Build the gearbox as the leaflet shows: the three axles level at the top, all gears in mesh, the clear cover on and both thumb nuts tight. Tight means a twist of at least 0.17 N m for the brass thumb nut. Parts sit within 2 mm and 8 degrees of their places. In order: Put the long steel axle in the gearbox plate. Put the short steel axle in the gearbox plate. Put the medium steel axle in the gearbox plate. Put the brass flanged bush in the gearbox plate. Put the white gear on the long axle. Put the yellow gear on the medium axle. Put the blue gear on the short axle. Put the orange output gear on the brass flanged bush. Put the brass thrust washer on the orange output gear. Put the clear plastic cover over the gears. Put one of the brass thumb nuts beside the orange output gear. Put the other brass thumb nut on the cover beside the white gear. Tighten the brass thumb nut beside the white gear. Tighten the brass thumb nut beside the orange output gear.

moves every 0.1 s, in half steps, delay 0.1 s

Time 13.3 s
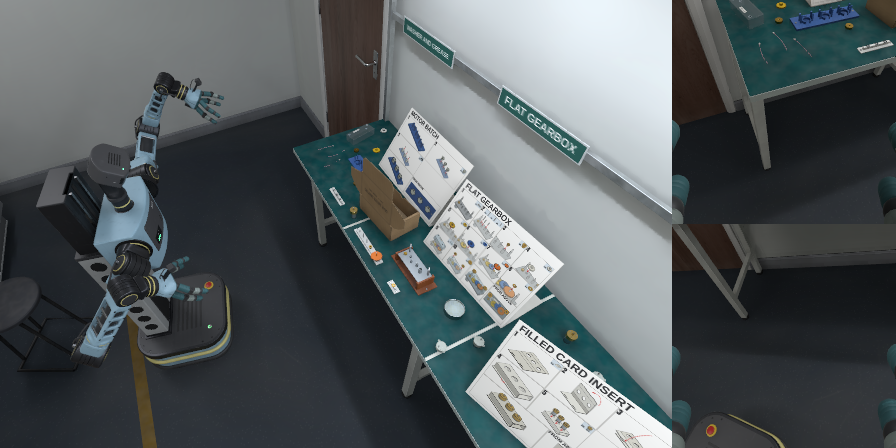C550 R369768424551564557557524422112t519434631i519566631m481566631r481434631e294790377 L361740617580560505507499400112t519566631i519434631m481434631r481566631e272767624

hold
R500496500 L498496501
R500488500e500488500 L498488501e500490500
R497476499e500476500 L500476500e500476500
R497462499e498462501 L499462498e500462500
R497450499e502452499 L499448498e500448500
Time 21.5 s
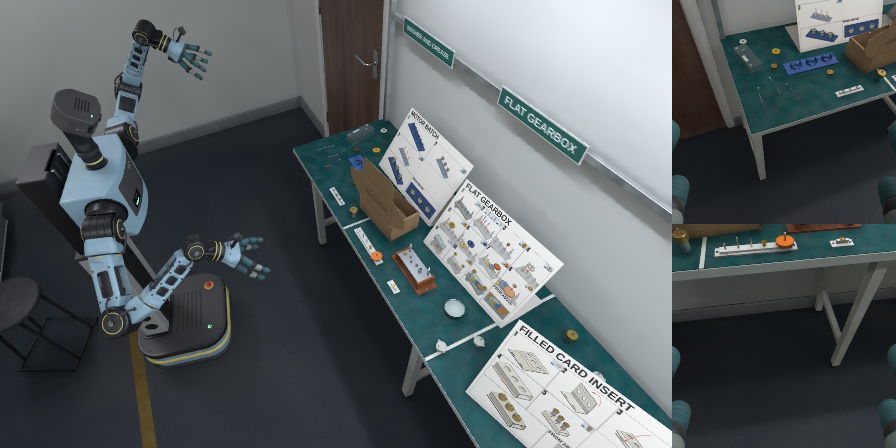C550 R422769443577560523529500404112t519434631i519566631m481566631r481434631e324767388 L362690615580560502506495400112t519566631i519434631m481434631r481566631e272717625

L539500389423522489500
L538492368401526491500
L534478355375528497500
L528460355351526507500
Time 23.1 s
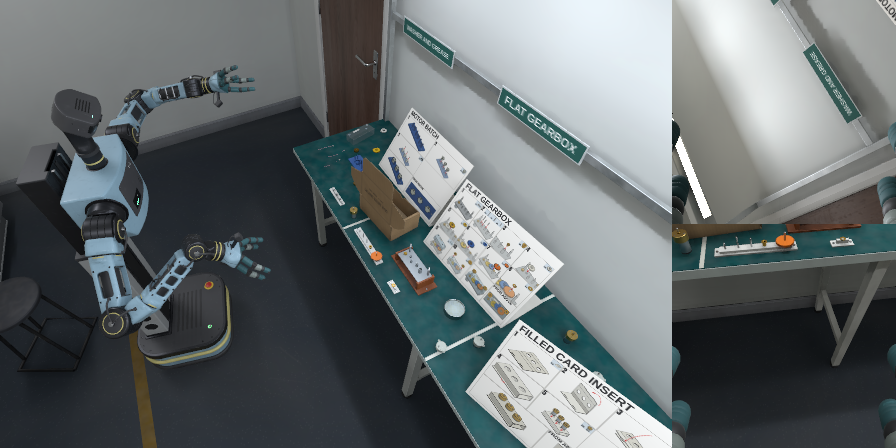C550 R422769443576560523529500404112t519434631i519566631m481566631r481434631e324767388 L401704604599486493515586549112t519566631i519434631m481434631r481566631e276735625

L466704506321454565500e491556486
L460670498342448550500e491552486
L456644493361444539500e493546485
L455622491379442534500e493542485
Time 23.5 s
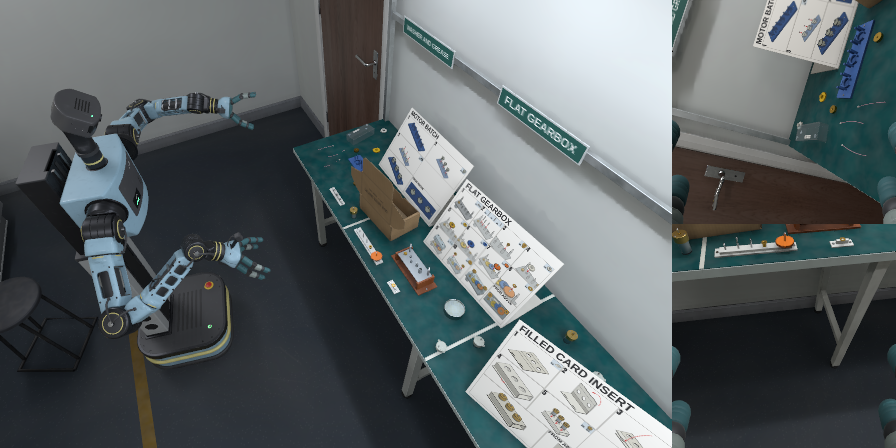C550 R421769443577560523529500404112t519434631i519566631m481566631r481434631e324767388 L397743608595531508480578441112t519566631i519434631m481434631r481566631e274747622

L457604489393444527500e493538485
L458588488407446525500e496532487
L462574487422452520500e496530487
L467560487436458518500e496524489
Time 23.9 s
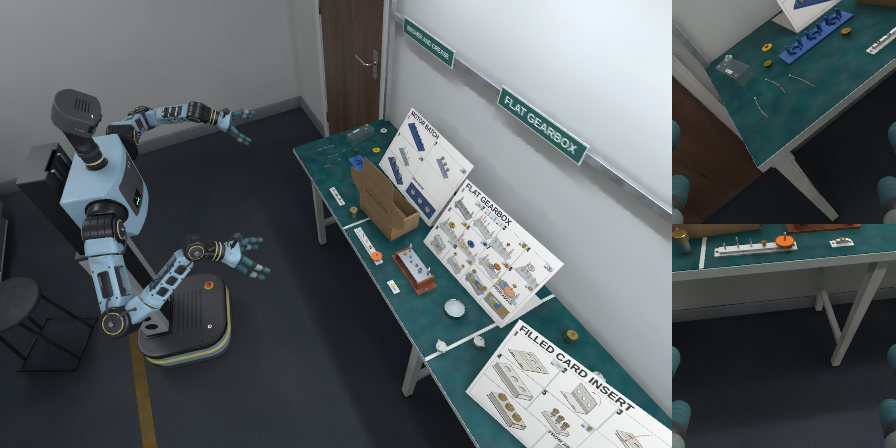C550 R422769443577560523529500404112t519434631i519566631m481566631r481434631e324767388 L391759606587548511493535407112t519566631i519434631m481434631r481566631e273752620

L471546488450466514500e497520490
L479532492463474510500e498514494
L486520494479482507500
L491510499489490504500
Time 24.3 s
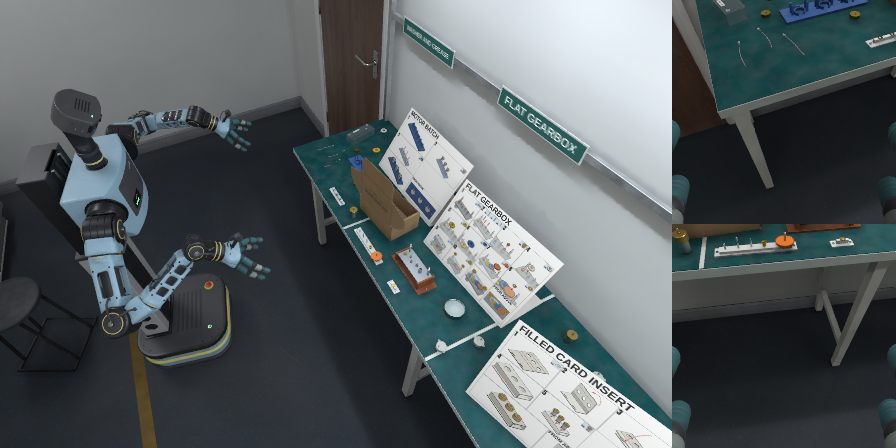C550 R422769443577560523529500404112t519434631i519566631m481566631r481434631e324767388 L387767605580558511511504401112t519566631i519434631m481434631r481566631e272756619

hold
hold
hold
hold
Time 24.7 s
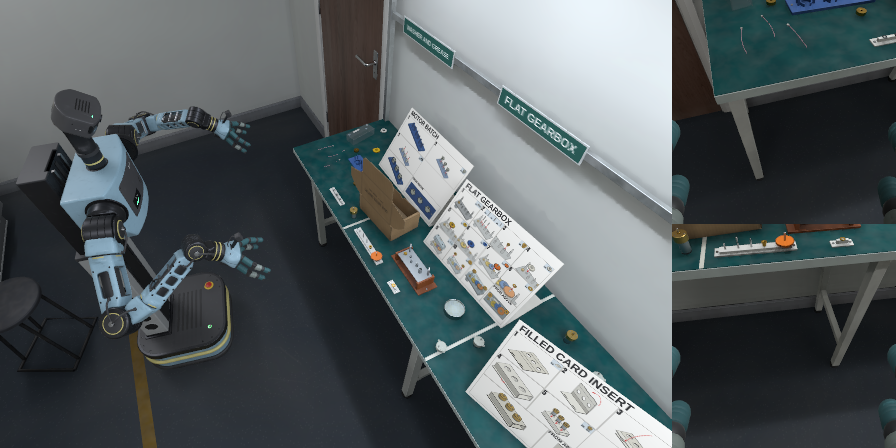C550 R422769443577560523529500404112t519434631i519566631m481566631r481434631e324767388 L386769604579560512515500401112t519566631i519434631m481434631r481566631e272757618

hold
L497498499
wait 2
R498528501t500508500i500492500m500492500r500508500 L496528499t500492500i500508500m500508500r500492500
R498554501501502502500t500512500i500488500m500488500r500512500 L495552497502502499500t500488500i500512500m500512500r500488500
R498554501t500511500i500489500m500488500r500511500 L495554497t500489500i500512500m500512500r500488500
R497534499t500511500i500489500m500489500r500511500 Lt500489500i500511500m500511500r500489500
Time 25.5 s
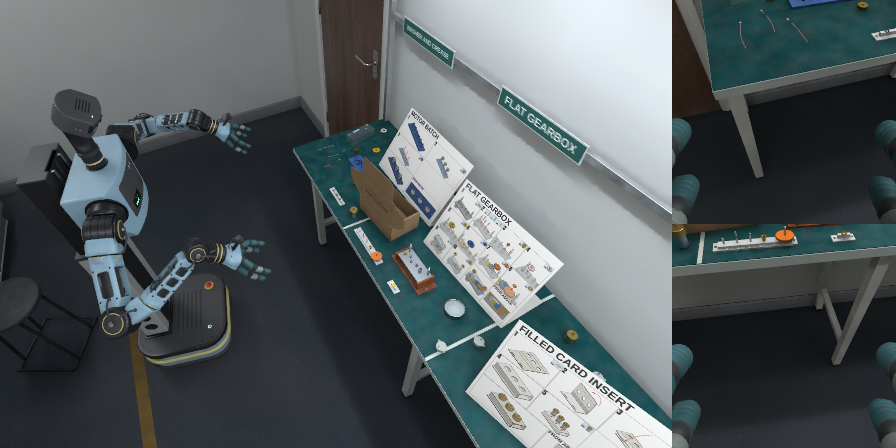C550 R422773443576560523528500404098t519443631i519558632m481558632r481442632e323768389 L386773604579560512515500401098t519557631i519442631m481442631r481558632e271758617

R497516499500500500500t500511500i500489500m500489500r500511500 L497514499t500489500i500511500m500511500r500489500
Rt500511500i500489500m500489500r500511500 Lt500489500i500511500m500511500r500489500
Rt500511500i500489500m500489500r500511500 Lt500489500i500511500m500511500r500489500
Rt500511500i500489500m500489500r500511500 Lt500489500i500511500m500511500r500489500
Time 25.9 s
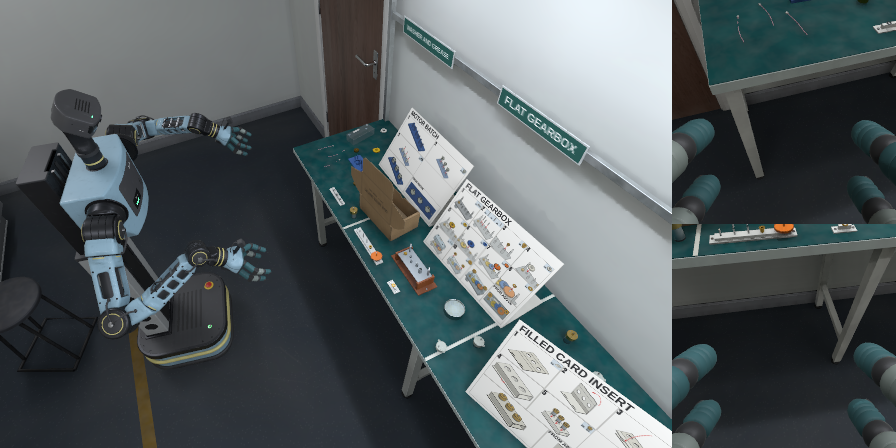C550 R422776443576561523528500404073t519456631i519546632m481545631r481454632e321770390 L385776604579560512514500401073t519544631i519455631m481455631r481545631e270760616

Rt500511500i500489500m500489500r500511500 Lt500489500i500511500m500511500r500489500
Rt500511500i500489500m500489500r500511500 Lt500489500i500511500m500511500r500489500
Rt500505500i500490500m500494500r500510500 Lt500495500i500510500m500510500r500494500
Rt500504500i500495500m500495500r500505500 Lt500496500i500505500m500505500r500495500
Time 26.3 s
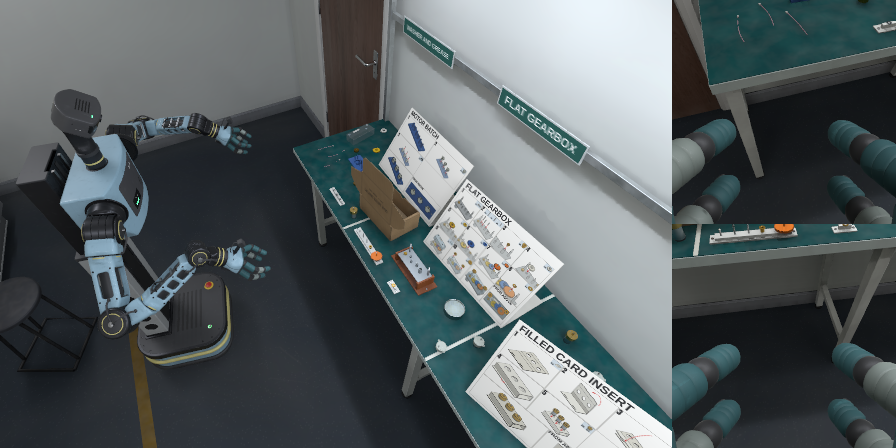C550 R422776443576561523528500404048t519469632i519533632m481533632r481467632e321770390 L385776604579560512514500401048t519531631i519467632m481467632r481533632e270760616

Rt500505499i500495499m500494499r500505499 Lt500495499i500505499m500505499r500494499
Rt500502499i500498499m500496499r500502499 Lt500498500i500502500m500502500r500496500 B502497501
B505492502
R499500498 B509487503
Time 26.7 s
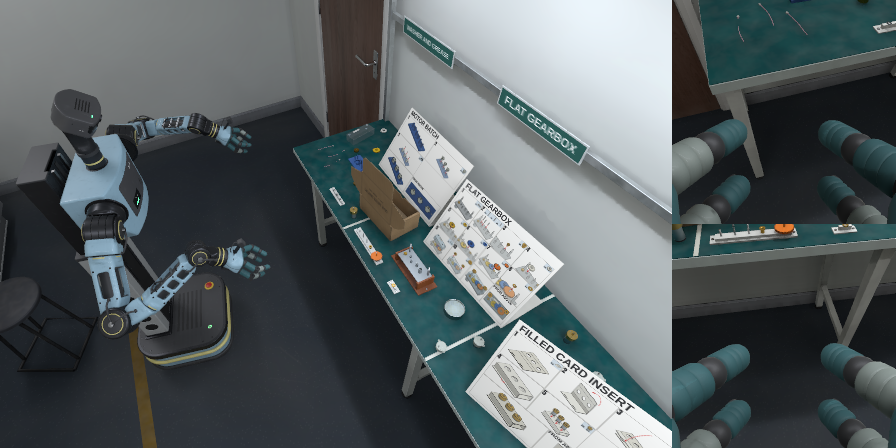C550 R422776443576560523529500404039t519473631i519528631m481528631r481472631e323770389 L386776604579560512515500401039t519527631i519472631m481472631r481528631e271760615

Lt500501500 B513481504
B518475505
B521470506
B524466507
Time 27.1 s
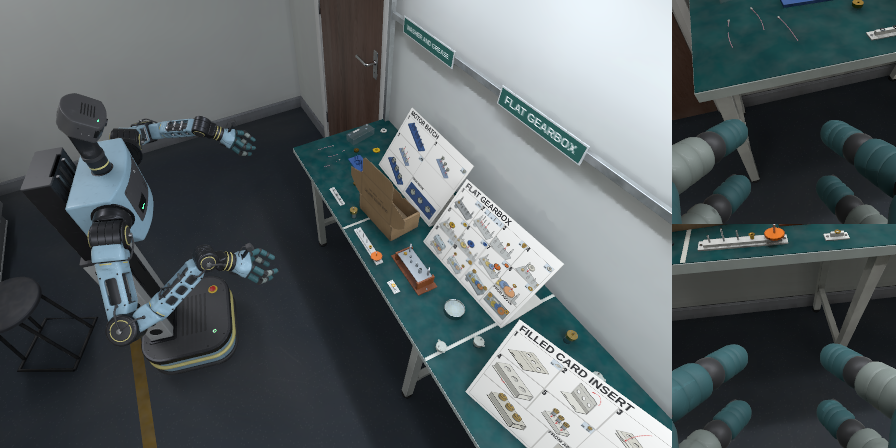C550 R431776438576560524530500405039t519472631i519528631m481528631r481472631e330770384 L392776598579560513516500401040t519528631i519472632m481472632r481528632e275760609

B527461508
B531457509
B533453510
B536449511
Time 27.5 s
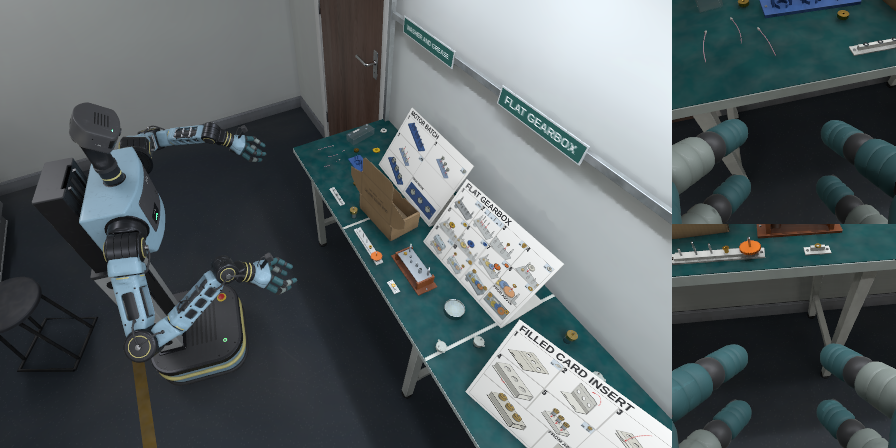C550 R450776426575561526532500405039t519472631i519528631m481528631r481472631e352770368 L407776585579560515519500402040t519528631i519472632m481472632r481528632e291760592

B538446512
B540444512
B541442513
B542441513
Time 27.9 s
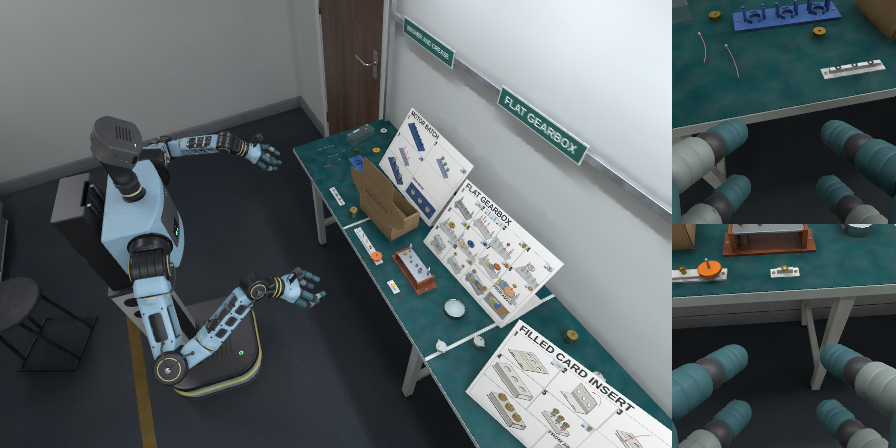C550 R471776415574561528535500406039t519472631i519528631m481528631r481472631e372770356 L423776572578560518522500402040t519528631i519472632m481472632r481528632e305760578

B543440513
B543439513
B543439513
B543439513
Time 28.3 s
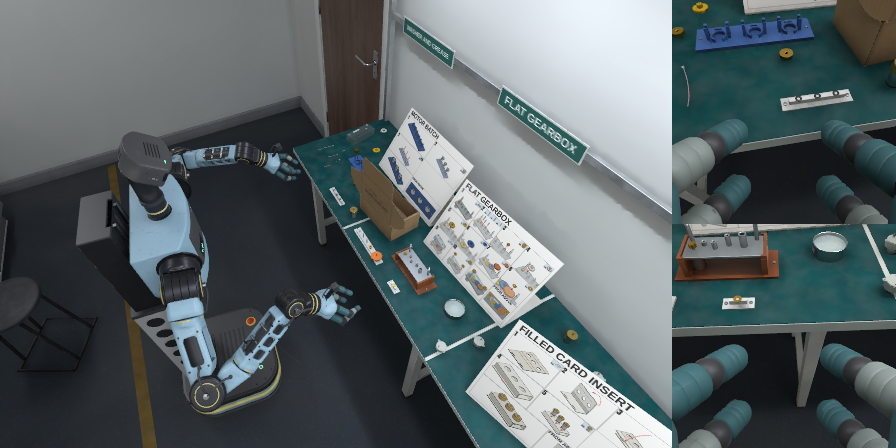C550 R498776401573561531539500408039t519472631i519528631m481528631r481472631e400770338 L444776557577560521525500403040t519528631i519472632m481472632r481528632e325760558

B542441513
B541442513
B539445512
B538447511
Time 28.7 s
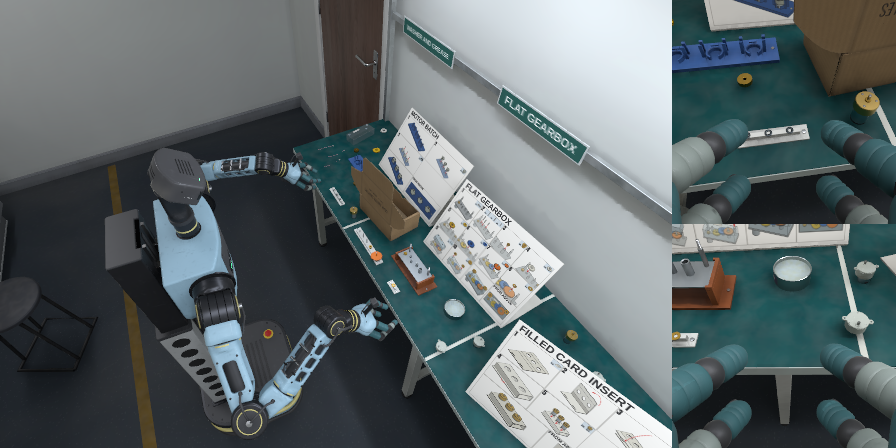C550 R524776389572561534543500409039t519472631i519528631m481528631r481472631e429770323 L464776542576560524529501404040t519528631i519472632m481472632r481528632e345760539

B535450510
B533454510
B530458509
B527462508
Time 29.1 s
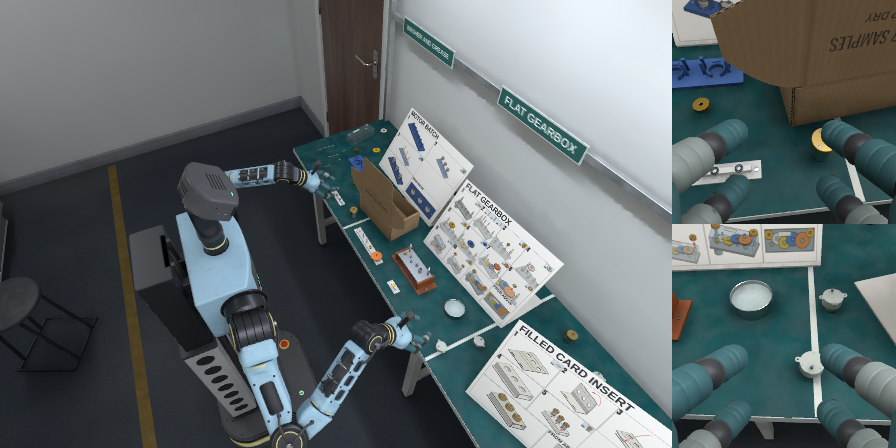C550 R546777380571561536545500411039t519472631i519528631m481528631r481472631e454770310 L482776531576560526532501405040t519528631i519472632m481472632r481528632e364760524

B523466508
B520472507
B516477505
B512482503
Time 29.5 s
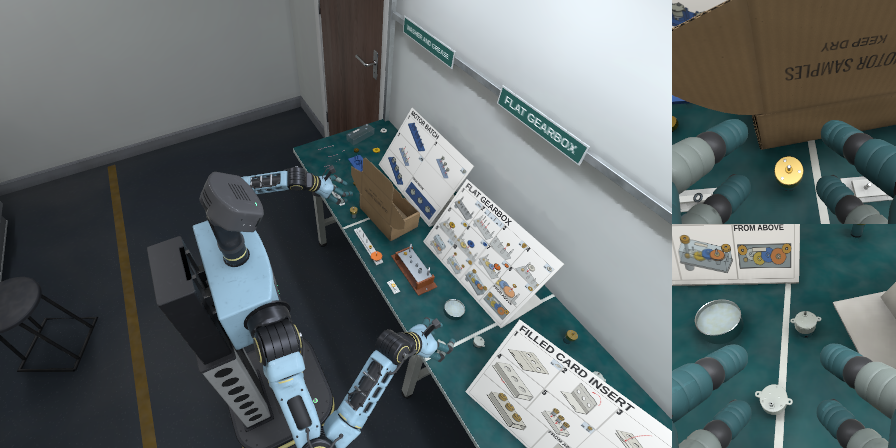C550 R561777374570561538547500412039t519472631i519528631m481528631r481472631e472770302 L493776524575560528534501406040t519528631i519472632m481472632r481528632e376760514

B508488502
B505494502
hold
hold
